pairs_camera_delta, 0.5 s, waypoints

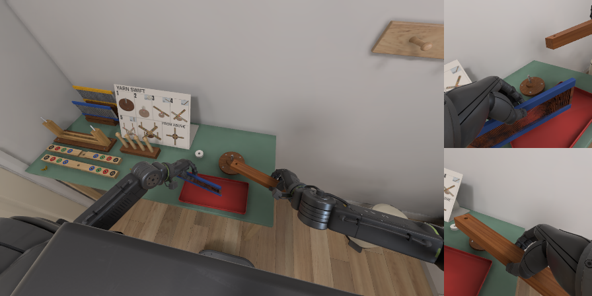R 176 121 587, -36 37 86, 35 -80 49, 29, tips 13 18 105, 17 61 105, 4 58 105, -11 56 102, -23 57 92. L -115 110 678, 37 59 72, -41 80 -44, 4, tips 12 -30 104, 19 -47 105, 5 -47 105, -9 -36 47, -18 -35 43. Base. Head 12 54. Camera 783, 0 -59 -81

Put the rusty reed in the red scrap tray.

R: position x=+2 y=+0 z=+0 rotation rx=+0.0 ry=-0.1 rz=+0.0 grip=-15 thumb thumb_x=+1 thumb_y=+22 thumb_z=-7 index index_x=+0 index_y=-12 index_z=-2 middle middle_x=+0 middle_y=-8 middle_z=-3 ring ring_x=+0 ring_y=-4 ring_z=-1 little little_x=+0 little_y=+0 little_z=+0 | L: position x=+97 y=+7 z=+34 rotation rx=+15.7 ry=-1.7 rz=-12.1 grip=-4 thumb thumb_x=+1 thumb_y=-14 thumb_z=-5 index index_x=-1 index_y=+7 index_z=-2 middle middle_x=+0 middle_y=+6 middle_z=-3 ring ring_x=+0 ring_y=+1 ring_z=+0 little little_x=+0 little_y=+0 little_z=+0 | base forward=+0 left=+0 turn_left=+0.0
